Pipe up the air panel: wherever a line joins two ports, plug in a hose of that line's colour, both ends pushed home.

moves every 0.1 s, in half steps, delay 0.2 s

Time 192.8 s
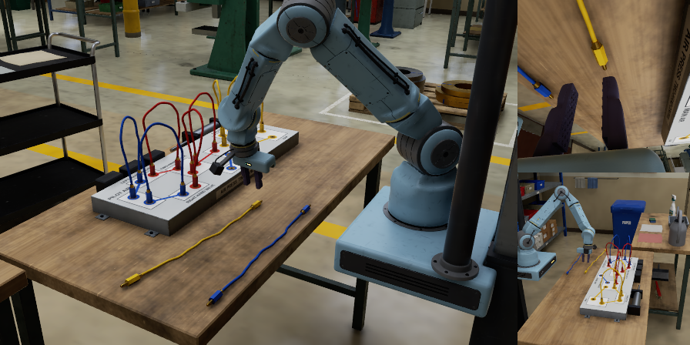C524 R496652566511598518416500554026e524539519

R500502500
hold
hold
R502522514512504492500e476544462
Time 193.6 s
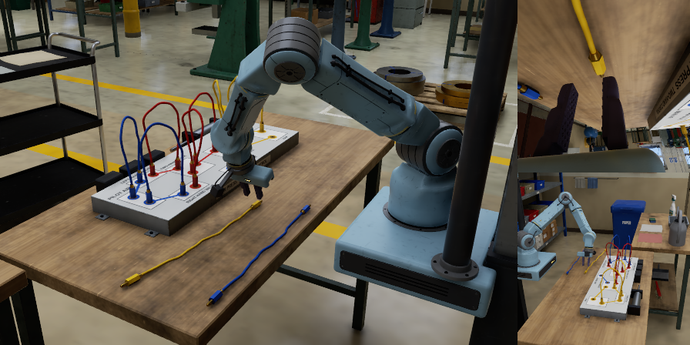C524 R496660568520592535413500550026e517553503

R504526510512502494500
R504520506506500498500
R502516504
R502512502
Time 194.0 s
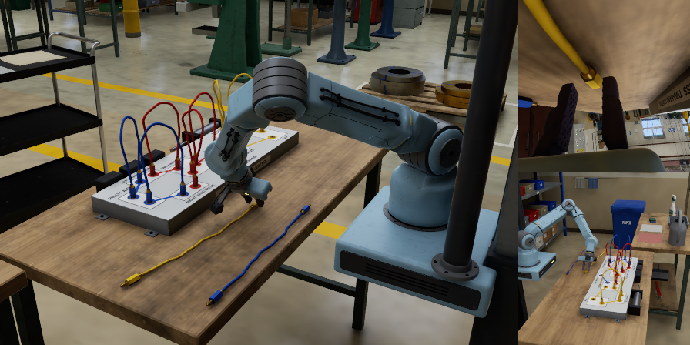C524 R498666571528584546415500553026e511569494

R502510502
hold
hold
R500502500500500500474
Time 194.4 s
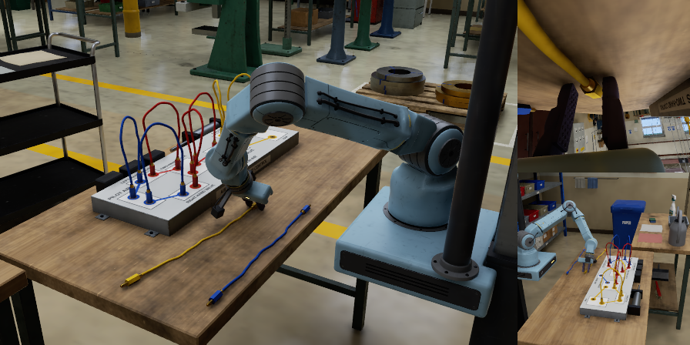C524 R498668572528584546415500552026e510571495

hold
hold
hold
hold
hold
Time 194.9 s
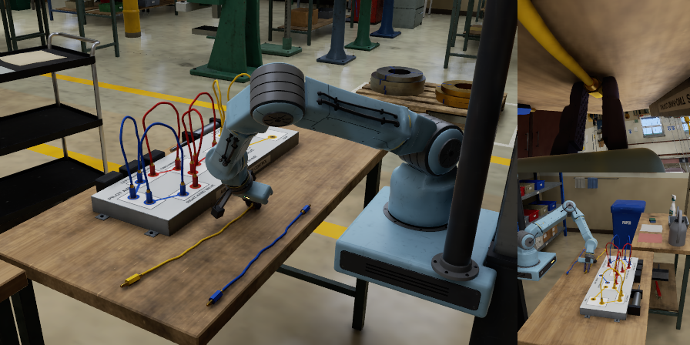C524 R498668572528584546415500552014e510571494

hold
hold
R500480502496506502500
R504458506490510506500
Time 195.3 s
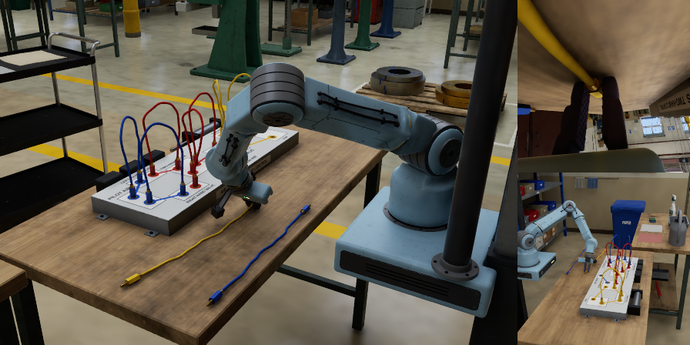C524 R498668572528584546415500552014e510571494

R516448524484516510500
R530450544482524514500
R540458562480526516500
R548468572480526518500
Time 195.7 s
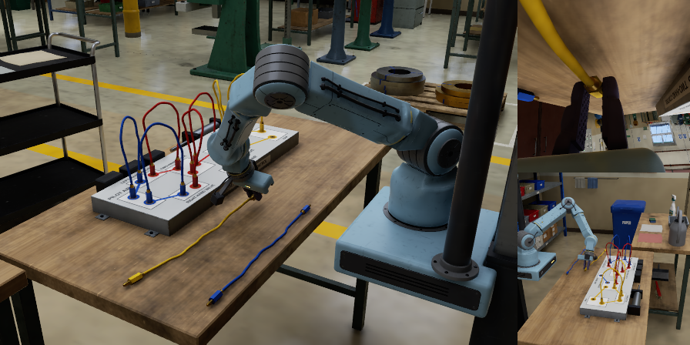C524 R499661574528588538419500559014e512562501

R550478578480526518500
R550482580482526520500
R550482576482526520500
R552482576484526522500
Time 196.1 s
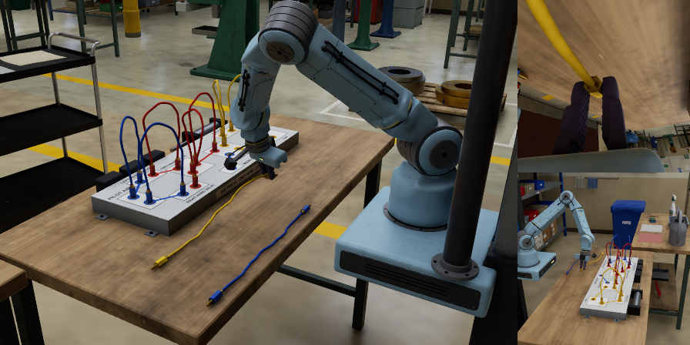C524 R509654589521596519432500574014e516547526

R552482580484526522500
R552482578486526522500
R550484578488526524500
R550484576488526524500
